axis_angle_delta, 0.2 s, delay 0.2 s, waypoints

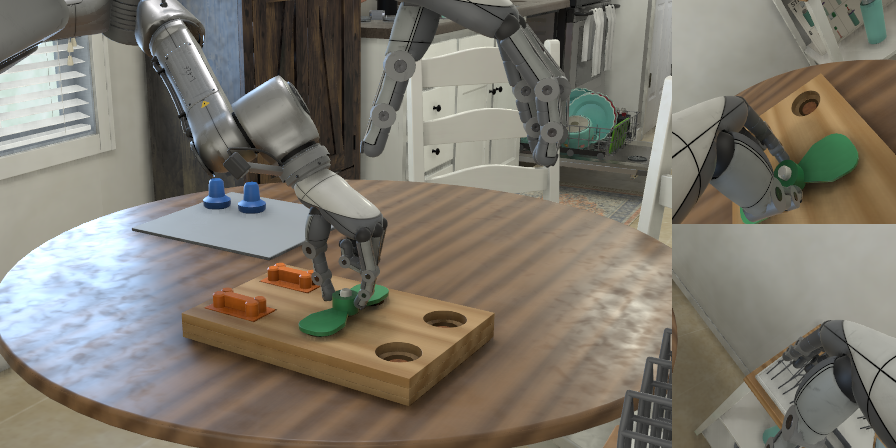R 562 -412 329, -1 0 -100, 87 -50 -1, 104, tips 9 -10 133, 25 112 135, 7 113 135, -11 113 131. L 622 -39 62, 0 1 -100, -62 79 1, 16, tips 15 -28 134, 16 -72 135, 7 -48 70, -11 -45 62. Base. Camera 242 -993 470, 34 89 -30, 93 -36 -1

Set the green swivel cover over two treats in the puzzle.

right position: 0.0 0.1 0.0; rotation: -0.57 -0.31 0.76 0.8; thumb: 0.0 0.0 0.0
left position: 0.0 0.1 -0.4; rotation: -0.73 -0.67 -0.11 0.1; gripper: 0.1; thumb: 0.0 -0.5 -0.1; index: 0.0 0.6 -0.2; middle: 0.0 0.0 0.0; ring: 0.0 0.0 0.0
base: 0.0 0.0 0.0
